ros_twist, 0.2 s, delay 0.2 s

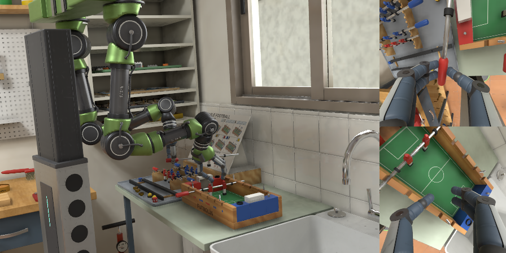R 413 -261 157, 45 -10 -89, 54 -76 36, 33, tips 0 -26 145, 12 24 146, -12 25 146. L 392 10 198, 16 25 -95, -44 -85 -30, 12, tips 0 14 144, 12 -14 146, -12 -14 146. Base. Camera -653 -1521 589, 60 79 -13, 79 -61 -7

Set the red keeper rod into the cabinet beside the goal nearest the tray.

right_twist: {linear: {x: 0.000, y: 0.000, z: 0.000}, angular: {x: 0.00, y: 0.00, z: 0.00}}
right_gripper: {position: 0.033}
right_thumb: {thumb_x: 0.000, thumb_y: 0.000, thumb_z: 0.000}
right_index: {index_x: 0.000, index_y: 0.000, index_z: 0.000}
right_middle: {middle_x: 0.000, middle_y: 0.000, middle_z: 0.000}
left_twist: {linear: {x: -0.092, y: -0.159, z: -0.132}, angular: {x: -0.12, y: 0.00, z: 0.48}}
left_gripper: {position: 0.000}
left_thumb: {thumb_x: 0.000, thumb_y: 0.000, thumb_z: 0.000}
left_index: {index_x: 0.000, index_y: 0.000, index_z: 0.000}
left_middle: {middle_x: 0.000, middle_y: 0.000, middle_z: 0.000}
cmd_vel: {linear: {x: 0.000, y: 0.000}, angular: {z: 0.00}}
